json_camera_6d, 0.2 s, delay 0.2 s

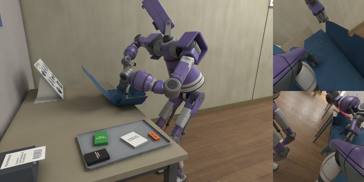R -52 -48 1556, 0 94 34, 24 33 -91, 71, tips 15 -12 123, 16 105 124, 6 43 74, -10 40 66. L -89 55 1271, 0 95 30, 40 27 -87, 84, tips 15 3 124, 24 -97 125, 6 -96 125, -10 -41 66. Base. Camera 1230, -1 -96 -29
{"right": {"position": [-0.052, -0.048, 1.556], "rotation": [0.971, -0.079, 0.225, 0.239, 0.328, -0.914], "gripper": 0.071, "thumb": [0.015, -0.012, 0.123], "index": [0.016, 0.105, 0.124], "middle": [0.006, 0.043, 0.074], "ring": [-0.010, 0.040, 0.066]}, "left": {"position": [-0.089, 0.055, 1.271], "rotation": [0.914, -0.120, 0.387, 0.405, 0.272, -0.873], "gripper": 0.084, "thumb": [0.015, 0.003, 0.124], "index": [0.024, -0.097, 0.125], "middle": [0.006, -0.096, 0.125], "ring": [-0.010, -0.041, 0.066]}, "base": [0.000, 0.000, 0.000]}

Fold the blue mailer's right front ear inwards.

{"right": {"position": [-0.103, -0.043, 1.523], "rotation": [0.972, -0.077, 0.224, 0.237, 0.327, -0.915], "gripper": 0.072, "thumb": [0.015, -0.012, 0.123], "index": [0.016, 0.105, 0.124], "middle": [0.006, 0.043, 0.074], "ring": [-0.010, 0.040, 0.066]}, "left": {"position": [-0.088, 0.063, 1.273], "rotation": [0.913, -0.130, 0.386, 0.407, 0.257, -0.877], "gripper": 0.088, "thumb": [0.016, 0.002, 0.125], "index": [0.024, -0.096, 0.125], "middle": [0.005, -0.104, 0.126], "ring": [-0.010, -0.041, 0.066]}, "base": [0.000, 0.000, 0.000]}
